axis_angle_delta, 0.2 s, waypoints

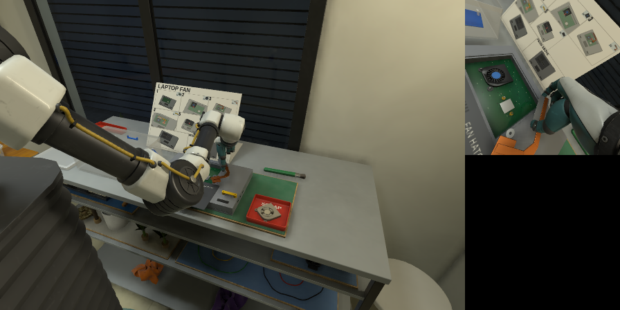R 496 -440 876, -1 3 -100, 97 24 -1, 38, tips 15 9 125, 15 80 125, 7 45 64, -10 42 57, -22 41 52. Base. Camera -274 -514 1406, 84 3 -54, 5 -100 1

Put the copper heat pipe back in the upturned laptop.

position: 0.6 2.5 0.1; rotation: 0.05 0.05 1.00 10.9; gripper: 2.3; thumb: 0.0 0.8 0.0; index: 0.1 -0.7 0.0; middle: 0.0 0.0 0.0; ring: 0.0 0.0 0.0; little: 0.0 0.0 0.0
base: 0.0 0.0 0.0
